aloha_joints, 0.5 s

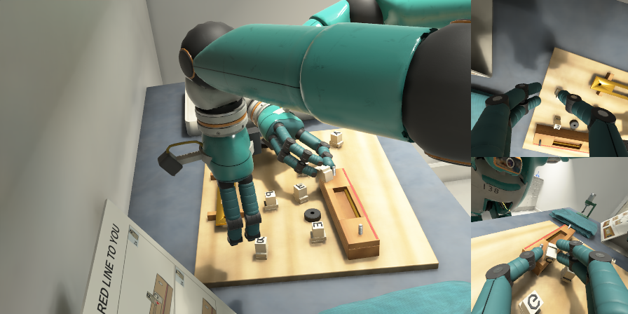R joints 98 58 -83 72 -14 86 138, 472 -83 61, -59 77 -26, 67 64 39, 19, tips 0 -18 145, 12 18 147, -12 18 147. L joints 133 53 -99 81 -68 81 -18, 586 123 102, 0 0 -100, 35 -94 0, 24, tips 0 21 146, 12 -20 146, -12 -20 146. Torso joints 365. Base. Camera 485 659 526, 15 -85 -51, -99 -10 -11
[2.318, 0.930, -1.720, 1.407, -1.191, 1.410, -0.312, 0.19, 0.000, 0.021, 0.146, 0.012, -0.020, 0.146, -0.012, -0.020, 0.146, 1.711, 1.012, -1.447, 1.252, -0.249, 1.509, 2.403, 0.15, 0.000, -0.018, 0.145, 0.012, 0.018, 0.147, -0.012, 0.018, 0.147, 0.365, 0.000, 0.000, 0.000]

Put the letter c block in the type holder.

[2.318, 0.930, -1.720, 1.407, -1.191, 1.410, -0.312, 0.19, 0.000, 0.021, 0.146, 0.012, -0.020, 0.146, -0.012, -0.020, 0.146, 1.711, 1.012, -1.447, 1.252, -0.249, 1.509, 2.403, 0.00, 0.000, -0.012, 0.145, 0.012, 0.013, 0.146, -0.012, 0.013, 0.146, 0.365, 0.000, 0.000, 0.000]
